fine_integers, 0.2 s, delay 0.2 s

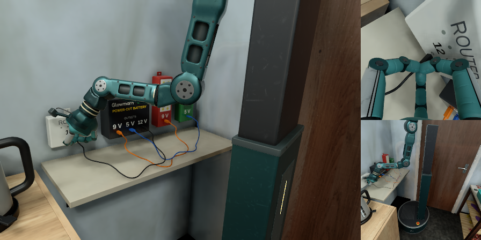R 501 160 89, 63 -13 -77, 19 -93 31, 0, tips 0 -9 137, 5 3 135, -9 5 137. Base. Camera -286 631 433, 56 -78 -29, -80 -59 5
50100,15988,8855,27168,4118,9296,0,0,-892,13748,471,272,13529,-888,513,13729,0,0,0

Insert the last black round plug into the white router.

51147,15826,8838,27172,4116,9299,1415,0,1105,12046,-1530,-929,11327,1510,-886,11224,5,0,-3
